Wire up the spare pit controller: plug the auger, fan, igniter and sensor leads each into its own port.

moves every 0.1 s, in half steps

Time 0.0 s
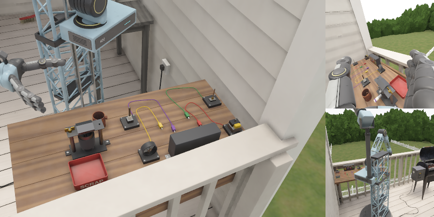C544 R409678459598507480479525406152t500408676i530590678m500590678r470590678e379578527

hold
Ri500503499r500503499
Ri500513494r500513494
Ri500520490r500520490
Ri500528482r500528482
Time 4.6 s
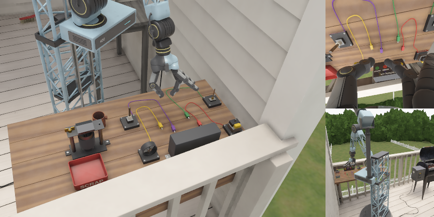C544 R514726507514596475597491520025t500475676i530623659m500523678r470623659e468559571

R528544499484486512500
R528560491482488510500
R526572484480490508500
R520576478482494506500
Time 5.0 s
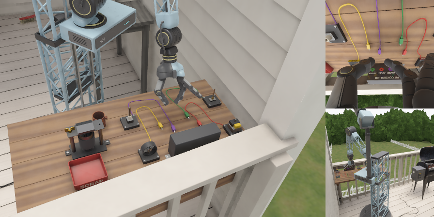C544 R519737506510593465596501529025t500475676i530623659m500523678r470623659e489569577

R512572476484496502500
R504556478490500500500e576562511
R502538484494500500500e548542505
R502516492e522520502
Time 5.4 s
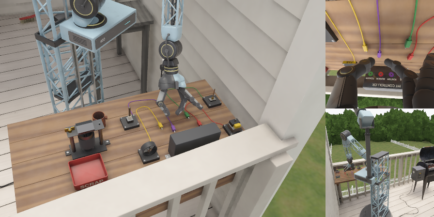C544 R521748501509590458595505531025t500475676i530623659m500523678r470623659e504581580

hold
hold
hold
hold
R500510494500502500500
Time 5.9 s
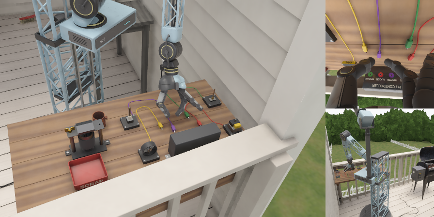C544 R521749501509590458595505530025t500475676i530623659m500523678r470623659e505582580

R500522488500504500500
R502534482500504500500
R504540480500506498500
R504540480
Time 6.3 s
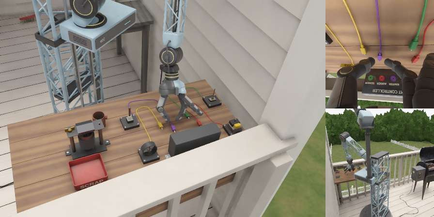C544 R521755498508590457596504528025t500475676i530623659m500523678r470623659e509588577

R504536480500504500500
R502528486
R502518492
R500508496
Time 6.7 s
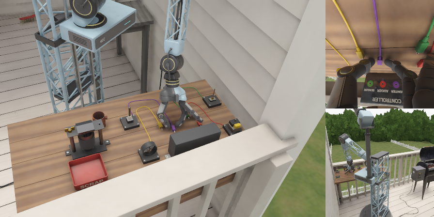C544 R522761495507590457596505526025t500475676i530623659m500523678r470623659e513593573

hold
Ri500503497
hold
hold
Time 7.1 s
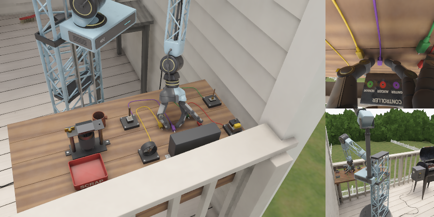C544 R522761495507590457596504526025t500475676i530623659m500523678r470623659e513593573

R500502500
R500504500
hold
Ri500504496
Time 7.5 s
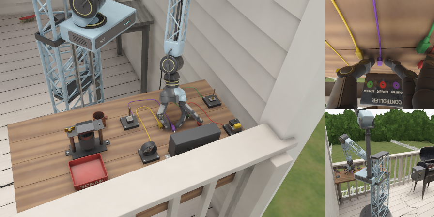C544 R522761495508590457596504526025t500475676i530623659m500522678r470623659e513593573

hold
Ri500505495
Ri500504497m500501501
Ri500503497
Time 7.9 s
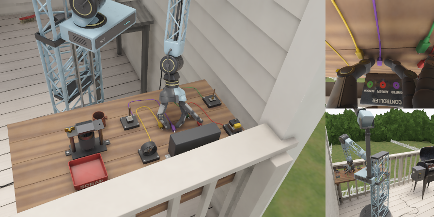C544 R522761495508590457596504526025t500475676i530625657m500522678r470623659e513593573

R500506500i500501499
hold
Rm500502501
R498506500500500500500
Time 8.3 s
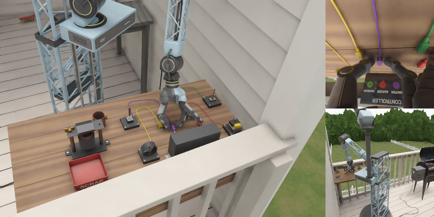C544 R522761495508590457596504526024t500474676i530625656m500522678r470623659e514594573

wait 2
R500506500
R502506496m500503502
R504506494t500502500m500500501r500502498
R504506492t500505499i500499501m500494499
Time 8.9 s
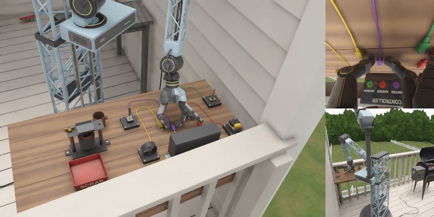C544 R522761494508590457596504526024t500475676i530625656m500521678r470623659e514594572

Rt500516494i500495504m500478491r500499501
Rt500525489i500493506m500465482r500495504
Rt500524489i500493506m500468483r500492507
Rt500517494i500492506m500478490r500491507
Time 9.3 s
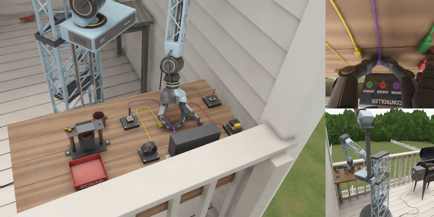C544 R523762494508590457596504526009t500481674i530622659m500513675r470618663e514594572

R500504500t500522491m500471485r500492506
R500502500t500523490i500492506m500468483r500492505
R502488500t500524489i500492506m500466482r500493505
R508470498498498500500m500466481r500494504
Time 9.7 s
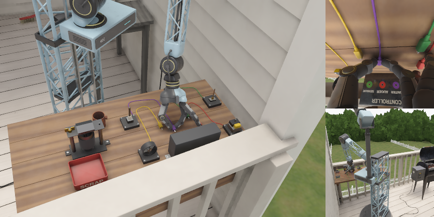C544 R523761494508590458597503526008t500482674i530618662m500514675r470608670e513593571

R528450499498494500500t500524489i500492506r500494503
R550440499500488498500t500519492i500492505m500472486r500498501
R568452495500486496500t500514495i500492505m500479491r500498501
R570474487500488494500t500511496i500492505m500484494r500495502
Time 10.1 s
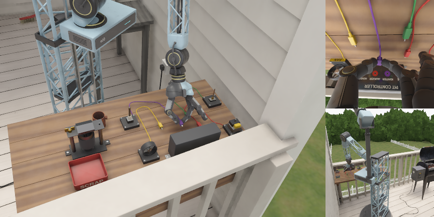C544 R531751493513590458595502532009t500482674i530608669m500514676r470604672e507586573

R554494481500490496500t500510496i500492505m500485494r500496502
R530502477500494498500t500510496i500492505m500486494r500497502
R508502482500496498500t500512496i500493504m500483493r500496501
Rt500510496i500496502m500485494r500498501
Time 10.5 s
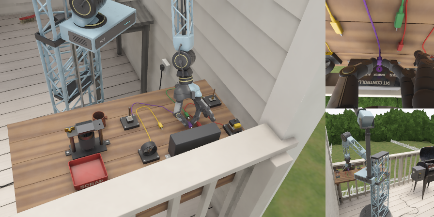C544 R539751489516590459593500537009t500481675i530599675m500514676r470600675e506587569

Rr500499500
Rr500497501
Ri500499500r500498501
R502502496t500512495m500482492r500497501
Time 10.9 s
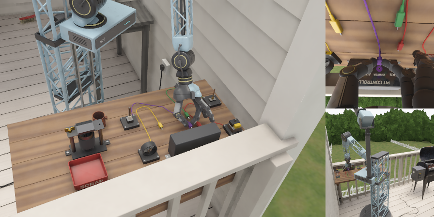C544 R539750489517590459593500537010t500481675i530596676m500514676r470596676e506586569

R504502492i500498500
R508502484t500513495m500481492
R510502476500498500500
R513502472
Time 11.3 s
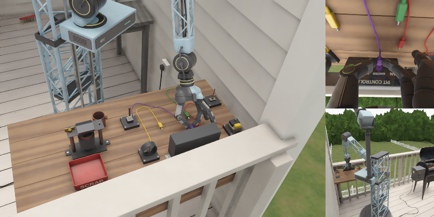C544 R541751486517590459592500538009t500482675i530595676m500514676r470594676e506587566

R511502470
R510500476
R504500484
R504500490
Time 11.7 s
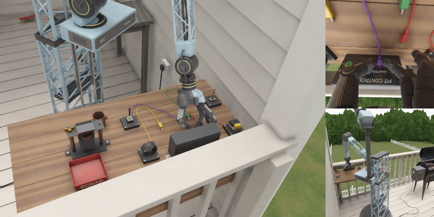C544 R543751482517590459592500538009t500482675i530595676m500514676r470594676e505589562

R504500492
R504500490
R502500490
R502502488
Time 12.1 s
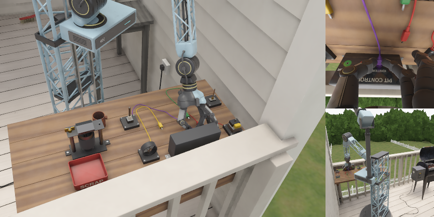C544 R543751480517590459592500538009t500482675i530595676m500514676r470594676e505589561

R504504486t500516493m500476489
R506504482t500520491m500471485
R508504480t500523489m500467482
R508504478t500525488m500463479
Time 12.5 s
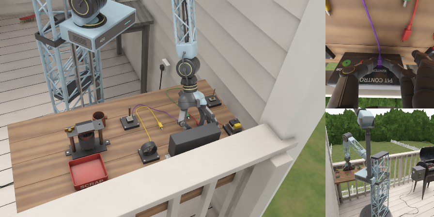C544 R544752479517590459592500539008t500482674i530595676m500514676r470595676e505590559

R508504480t500528486m500460476
R504502490t500529485m500458474
R500500496
R498498502
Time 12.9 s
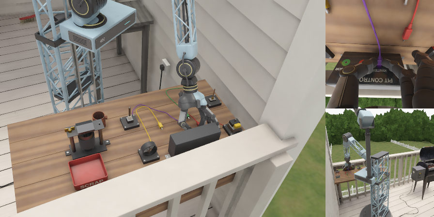C544 R544752478517590459592500539008t500483674i530595676m500514676r470596675e505590559

R498498504
R496496504
R496496504
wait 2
R500498496
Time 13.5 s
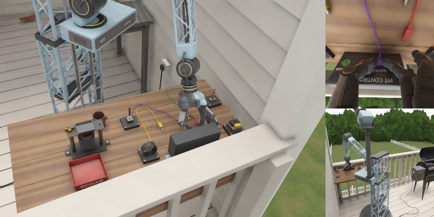C544 R544752479517590459592500539008t500483674i530595676m500514676r470596675e505590560

R502498490
R504498486
R504500484t500522490m500467482
R504498488t500508497m500488495r500499500
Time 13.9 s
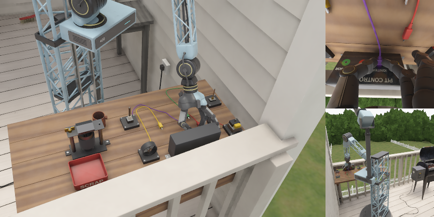C544 R544752478517590459592500539008t500483674i530595676m500514676r470596675e505590559

R504498492t500499500m500500501r500499500
R502498494r500501500
R500498498t500499500m500501500r500500501
R498498502502502500500r500499501
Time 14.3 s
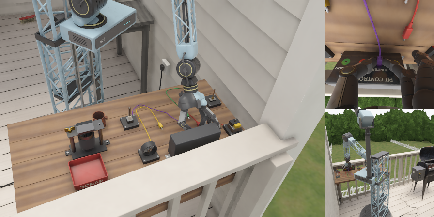C544 R544752478517590459592500539013t500480675i530595676m500516677r470599674e505590559

R498496504t500497500i500502499m500503499r500499500
R496486508
R492474516
R487460536500496500500t500499500m500501500
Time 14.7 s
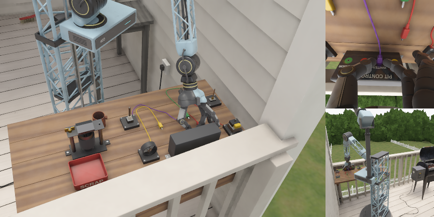C544 R543748480517590459592500538018t500478675i530596675m500519676r470598674e503587560

R483456556500490500500t500499500i500512494m500502501r500511494
R481470578500484502500t500498501i500520489m500503502r500515491
R478490588500480504500i500517490r500521487
R480508594500476504500t500498501i500515489m500503501r500517489
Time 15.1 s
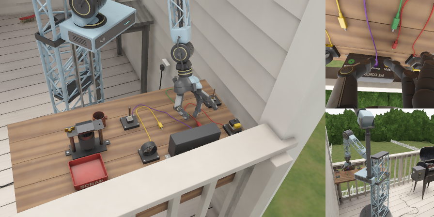C544 R539743496520590461587501549021t500477675i530614666m500521678r470615664e499579570

R480516596500476504500i500511491r500512491
R478518596498476502500t500498500i500509493r500506495
R482520592498476502500r500503497
R487528578498478502500t500499500i500503498
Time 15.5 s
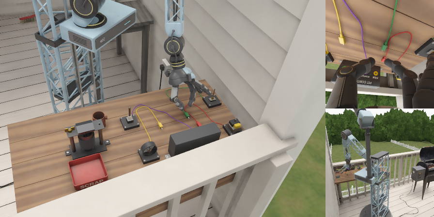C544 R536747515526590464577503563025t500475676i530624657m500523678r470624658e501578581

R493534558500482502500
R499536530500488502500
R504530508
hold
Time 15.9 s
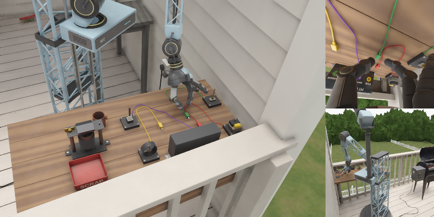C544 R536753520527590465573504569025t500475676i530625657m500523678r470624657e506583585

R500506498
hold
hold
hold
R504508492
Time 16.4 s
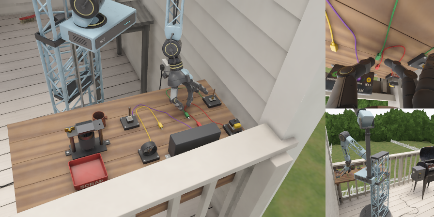C544 R536753520527590466573504569025t500475676i530625657m500523678r470624657e507583585

R506520486
R510532482e521528472
R510536482e523530472
R508530486e518526480
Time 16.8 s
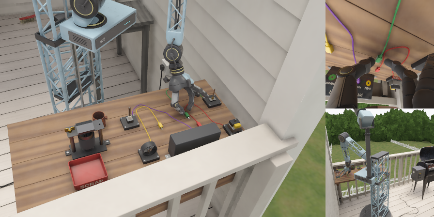C544 R537759517527590466573504569025t500475676i530625657m500523678r470624657e511588580

R506520490e514520490
R504508496e506508496
Re502502498
hold
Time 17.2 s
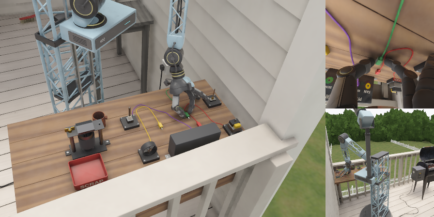C544 R538761516527590466573504569024t500475676i530625657m500522678r470624657e512590579

hold
R500502502t500503500m500498500
R502504502t500505499i500499501m500493498r500499502
Rt500513495i500496504m500480492r500495505
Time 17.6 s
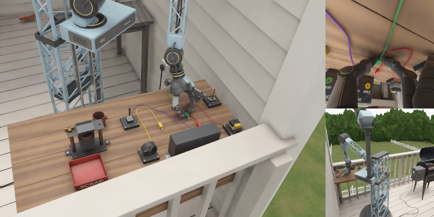C544 R538762516527590466573504569019t500477675i530624657m500519677r470625657e513590579

Rt500522491i500493506m500467485r500493506
Rt500526488i500491508m500464481r500491507
R500498502t500522491i500492506m500471485r500491507
R500484500t500521491i500492506m500472486r500492506
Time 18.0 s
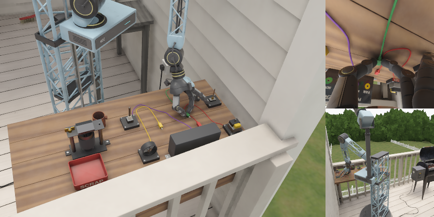C544 R538761516527590466573504569009t500481674i530616665m500513675r470614665e513591579

R498464498t500522491i500491506m500471485r500492505
R496432494t500524489m500467482r500492505
R488414486500502500500t500520492i500499501m500473487r500492505
R469422459500508500500t500514495i500501499m500481492r500492505
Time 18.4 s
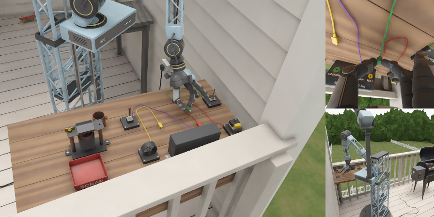C544 R537748514527590466573504568009t500481674i530604673m500513675r470605672e503581580

R445448431500512498500t500511496m500485494r500492504
R432476413502514498500t500513495i500503498m500481492r500496502
R426488407502516496500t500510496i500504497m500487495r500497501
R426496407500516496500r500497501
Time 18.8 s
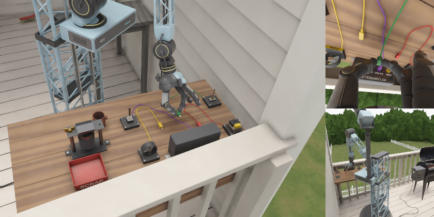C544 R523743497525590464580502560010t500481675i530602674m500514676r470599675e492574568

R432504409500516496500i500505497
R452522419500514498500r500497501
R473536429500512498500
R495540452t500511495m500484493
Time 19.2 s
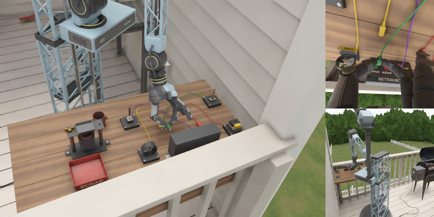C544 R515748482523589462585500553010t500481675i530607671m500514676r470595676e488578554

R503530472500504500500
R504516488t500514494i500501499m500480491
Rt500510496m500486494r500499501
Rr500499500
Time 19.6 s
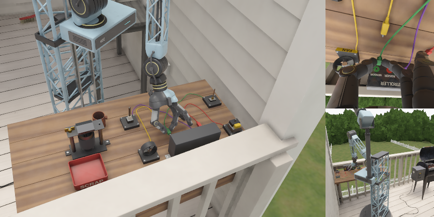C544 R515751479523589462586500552010t500481675i530604673m500514676r470595676e491582550

hold
hold
R502500494t500512496m500483493r500501500
R504500486t500512495
R506500478t500513495m500481492
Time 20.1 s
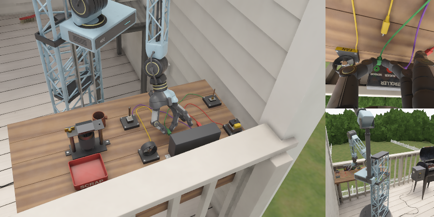C544 R516751478523589462586500552010t500481675i530603673m500514676r470595676e491582549

R508500476t500514495
R510500476
R510500474
R508500480
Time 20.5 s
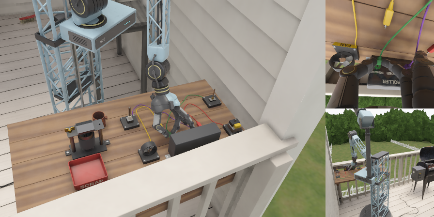C544 R518751473523589462586500552009t500481675i530603673m500514676r470595677e489583546

R504500486
R504498490
R502498492
R502500492
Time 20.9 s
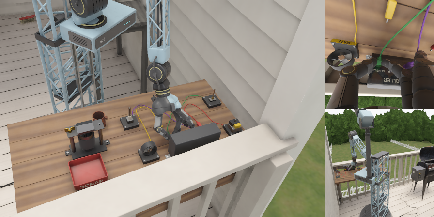C544 R519751471523590462586500552009t500481675i530603673m500514676r470595677e488584544

R504502492
R506504486t500517492m500476489
R506504482t500520491m500472486
R508502480t500523489m500468483
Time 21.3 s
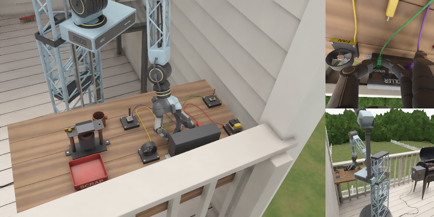C544 R519752469523590462585500552008t500482675i530603673m500514676r470595677e488584542

R508504480t500526487m500463479
R510504480t500529485m500460475
Rt500530484m500458474
R506502490
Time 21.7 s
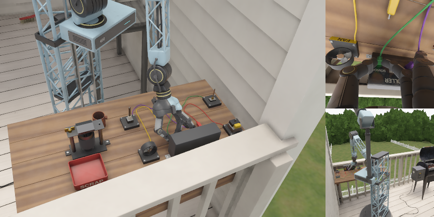C544 R519752469523590462585500552008t500483674i530603673m500514675r470595676e487585541

R504500498
R502500502
R500498502
R500498502
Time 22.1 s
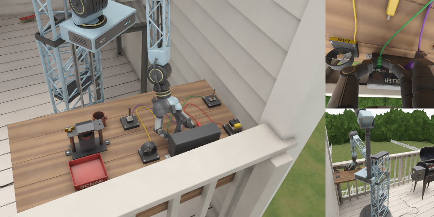C544 R519752469523590462585500552008t500483674i530603673m500513675r470595676e488584542

Rt500527486m500461477r500499500
Rt500528486m500460476
Rt500524489i500504498m500466481r500498501
Rt500521491m500470485r500499500
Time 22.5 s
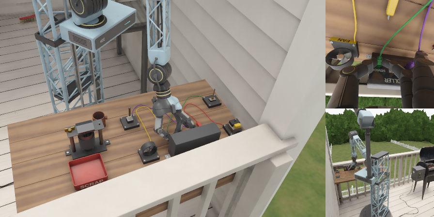C544 R519751469523590462585500552008t500482675i530605673m500513676r470594677e488584542

R502500498t500524488m500466481
R502502492t500525488i500502498m500465480
R504502488t500527487i500501499m500462478r500501500
R506504484t500530484i500499500m500457473
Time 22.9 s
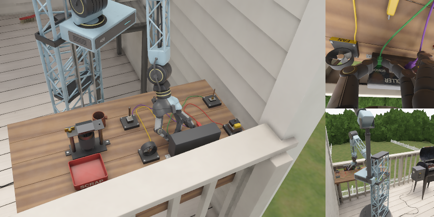C544 R519751469523590462585500552008t500483675i530607671m500514676r470595676e488584542

R510504480t500533481i500495503m500453468
R512506476t500535480m500451466
R512506476t500534480i500495503
R512508476
